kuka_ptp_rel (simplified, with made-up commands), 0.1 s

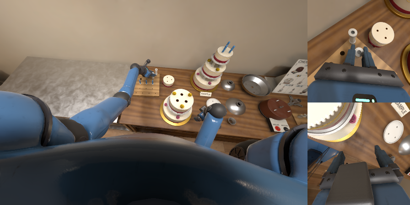R joints 17 -15 136 0 -105 -60, 356 -302 166, 24 -8 -97, 65 -73 22, 94. L joints -1 36 46 41 -58 114, 731 81 106, 43 -56 -71, -79 -61 0, 24. Torso joints 710. Base. Camera 91 7 854, 42 5 -90, 11 -99 0

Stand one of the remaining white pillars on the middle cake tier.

L: PTP_REL {A1 -0.01, A2 -0.80, A3 3.78, A4 -1.09, A5 -2.28, A6 2.18}
L: GRIP(18.1)
